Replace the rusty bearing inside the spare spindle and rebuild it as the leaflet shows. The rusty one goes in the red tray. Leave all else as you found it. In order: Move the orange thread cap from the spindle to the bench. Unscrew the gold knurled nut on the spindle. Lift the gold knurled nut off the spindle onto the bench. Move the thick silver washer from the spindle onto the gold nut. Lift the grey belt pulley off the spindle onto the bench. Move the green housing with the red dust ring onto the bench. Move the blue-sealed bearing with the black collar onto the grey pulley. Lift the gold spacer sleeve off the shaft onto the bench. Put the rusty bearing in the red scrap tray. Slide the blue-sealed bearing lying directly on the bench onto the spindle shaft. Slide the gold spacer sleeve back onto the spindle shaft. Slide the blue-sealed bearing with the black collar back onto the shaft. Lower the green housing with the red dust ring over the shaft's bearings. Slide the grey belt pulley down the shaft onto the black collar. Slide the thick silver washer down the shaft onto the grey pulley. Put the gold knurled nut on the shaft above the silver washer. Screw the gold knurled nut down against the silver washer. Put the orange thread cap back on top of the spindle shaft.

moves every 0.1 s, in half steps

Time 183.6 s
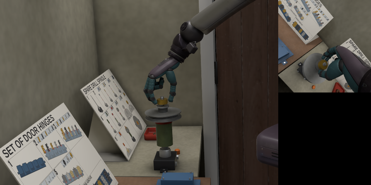C512 R513582595501600501403501477038t515520625i524573626m506574625r490540566l479539559e598484557

R503498500497358503500
R504498501497356500500
R504498501499354499500
R504500501499354499500
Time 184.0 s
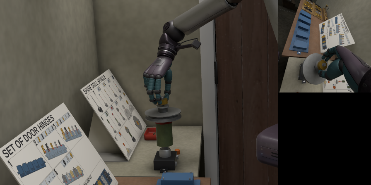C512 R513581594499600501449500414038t515520625i524573626m506574625r490540566l479539559e588492572

R504500501499356499500
R506500500500356497500e416566536
R504500501500358497500
R504500501501388496500
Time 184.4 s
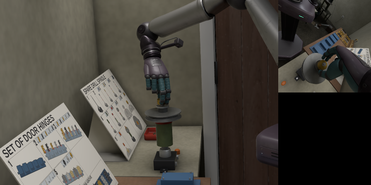C512 R513582595498600500529500404038t515520625i524573626m506574625r490540566l479539559e575502579

R503498500501432496500
hold
hold
hold
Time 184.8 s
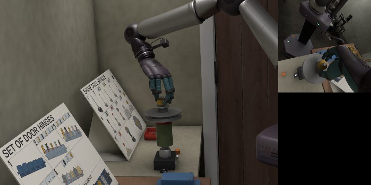C512 R513582595500600500555500417038t515520625i524573626m506574625r490540566l479539559e571505579

hold
Rt500506500i500494500m500495500
R503500500500502500500
R503500500500504500500t500505500i500495500m500495500
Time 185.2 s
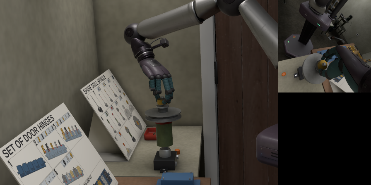C512 R513582595500600500555500417029t515524625i524568626m506569625r490540566l479539559e571506579

R503500500500506500500t500504499i499498499m500499499
R503498500500512500500t501511497i499495498m500496498r500500498l500500498
R503498500500524500500t502518495i499492498m500493497r500500497
R504498498500560500500t502518495i499491498r500500497l501500497
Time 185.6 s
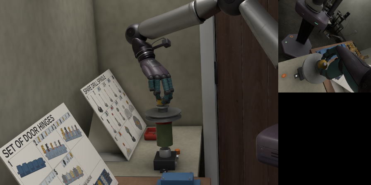C512 R513582595501600500547500412026t515527624i524568625m506568624r490540563l479539557e571505580

R504498498499598501500t502515496r500500497
R504498498499626501500t502513496r500500497l501501498
R504498498499640501500t502516496r500500497l500500498e573438464
R504498498500644500500t503519495i498491498m500493498r500500497l500500498
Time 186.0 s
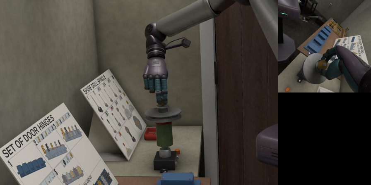C512 R513582595500600500481500402026t514526624i524567625m506567624r490540560l479540554e581498578

R504498498500646500500t504521494i498490498m500492498l500500498
R503498500501646501500r500501497l500501498
R503498500501644501500i499490497l500501498
R504500498501644501500t504520494
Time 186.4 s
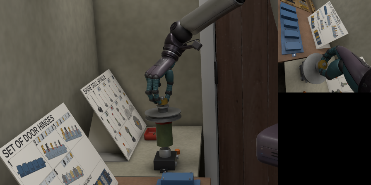C512 R513582595501600500415501447025t514526624i524566625m506567625r490541557l479541552e593488566

R504500498501642501500t504519495i499491498m500493498r499501499l500501499
R504498498501624501500
R504500498501604501500
R504500498501588501500t504516496m500494498r500502499
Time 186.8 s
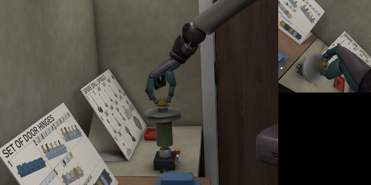C512 R513582595500600499401501514025t514527624i525567626m506568625r490542556l478542551e601483552

R504500498501580501500t504512497i498493498m500495498
R504500498503574500500t504510498i498494498m500496499
R504500498503570500500t503509498
R503500497501568499500t503511497i498492498m500495498
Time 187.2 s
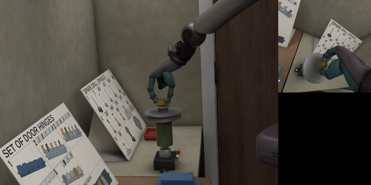C512 R513582595500600500416500554026t515527624i524568625m506568625r490543556l478542551e601482543

R503500497500570500500t502515496i498490497m499493497
R503500500501578499500t503517495i498489497m499492497e453514427
R503500500501588499500t503519494i499488496m500491497
R503498500504598498500i499488497
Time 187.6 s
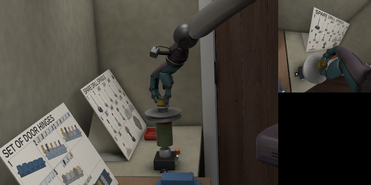C512 R513582595500600498447501585025t515527624i524568625m506567624r490543556l478542551e595483533

R503498500504612498500
R503498500504628498500
R503498500503638497500
R503498500501644499500
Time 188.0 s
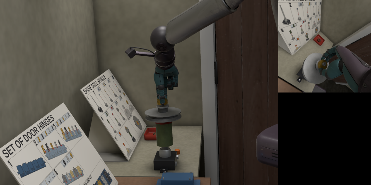C512 R513582594500600500516500599025t515527624i525567625m506567624r490543556l478542551e579491519

R503498500501644499500
R503498500501644499500
R503498500500644497500
R503498500500634497500
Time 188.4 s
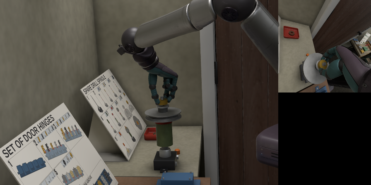C512 R513582594499600501583500556025t515527624i525567625m506567624r490543556l478542551e559506518

R503498500499594499500
R503498500499550499500
hold
hold
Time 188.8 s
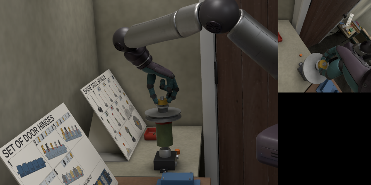C512 R513582595500600500596500528025t515527624i525567625m506567624r490543556l478542551e550513524

Rt503514497i498492498m500496499
Rt503513497i498493498
R504498501500494500500t502506498i499496499m500498499
R504498501500484500500t500501500i501500500m500500499
R504498498500454500500t500498500i501502500m500502500
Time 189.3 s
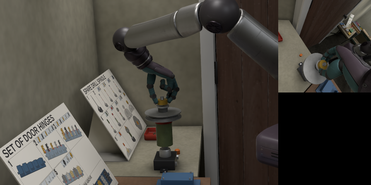C512 R513582595500600500595500530027t515525624i525567625m506568624r490543556l478542551e551513524

R503498500500414500500t500497500i500504500m500504500
R504498498500382500500t500497500i500504500m500504500
R504498498500362500500i500503500m500502500
R504498498500356500500
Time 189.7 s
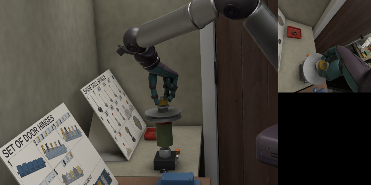C512 R513582595500600500565500576035t515521624i525572625m506572624r490543556l478542551e562503518

R503500497500354500500
R501500496501354501500i499501500m500501500r500498504l500499501
R501500496501354501500
R501500496500368503500r500499504l500499501
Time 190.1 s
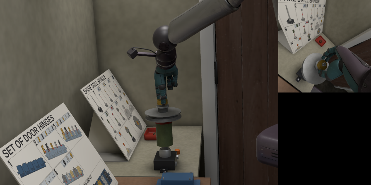C512 R513582595501600499488501599036t515521624i524573625m506572625r490542559l478541552e583489522

R501498496500388503500r500499504l501499505
R503498497500404503500m500500501r500499505
R501496499501414501500r500499504l500499503
R503496500501422501500l500500502
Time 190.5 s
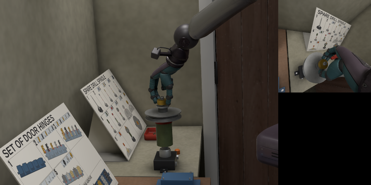C512 R513583594501600499434502575037t515521624i524573625m506573625r490540564l479539557e596483535

R501494501500428503500r500500502l500500502
R501494501500430503500
R503494503500430503500l501500502
R503496500500426503500m500501500
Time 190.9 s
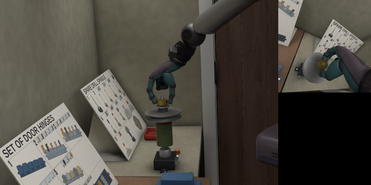C512 R514582595501600500409501542037t515521624i524573625m506573626r490540566l479539559e601482545

R503496500499420504500
R500496500499414504500
R500496500497400503500
R500498500499382501500
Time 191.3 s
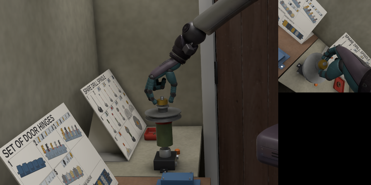C512 R513582595501600501400501496037t515521624i524573625m506573626r490540566l479539560e601483554

R501498499499366501500e448536592
R503498500499358501500
R504498501497356500500
R504498501497356500500
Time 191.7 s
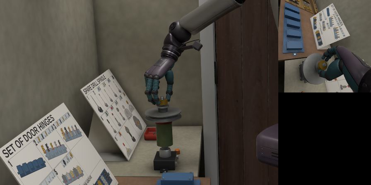C512 R513582594500600501431501427037t515521624i524573625m506573626r490540566l479539560e592490569

R504500501499356499500
R504500501499356499500e415572557
R504500501500356497500
R504500501500356497500
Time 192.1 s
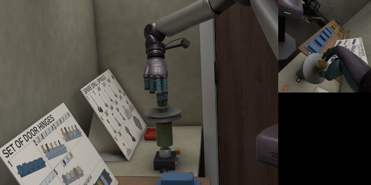C512 R513582595498600500506500400037t515521624i524573625m506573626r490540566l479539560e580500580

R503500500500384497500
R503498500500428497500
hold
hold
